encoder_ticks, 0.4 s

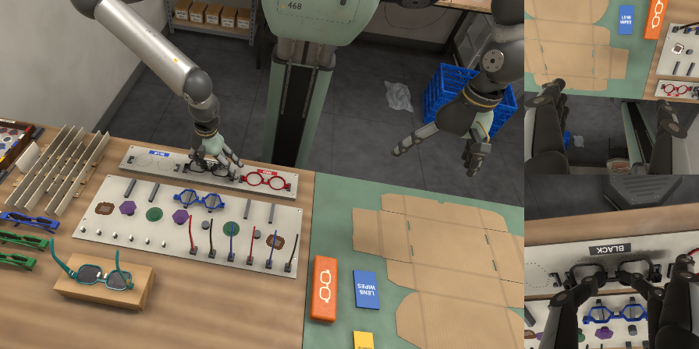R joints 86 48 -118 120 -63 -17 69, 388 -233 38, 0 0 -100, 2 100 0, 18, tips 0 -19 145, 23 93 137, 0 17 146, -23 87 140. L joints 138 46 -131 113 -74 27 -121, 486 290 327, 0 0 -100, 0 -100 0, 126, tips 0 76 145, 23 -74 147, 0 -74 147, -23 -74 147. Torso joints 781. Base. Camera 991 -34 815, -61 -4 -79, -16 98 8
3028,2599,701,3412,1326,1851,2834,18,0,-19,145,23,93,137,0,17,146,-23,87,140,3613,2574,555,3333,1201,2353,668,126,0,76,145,23,-74,147,0,-74,147,-23,-74,147,781,0,0,2048

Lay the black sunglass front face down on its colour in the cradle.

3025,2602,700,3413,1334,1846,2824,4,0,-14,143,23,93,137,0,11,144,-23,87,140,3613,2574,555,3333,1201,2353,668,126,0,76,145,23,-74,147,0,-74,147,-23,-74,147,781,0,0,2048
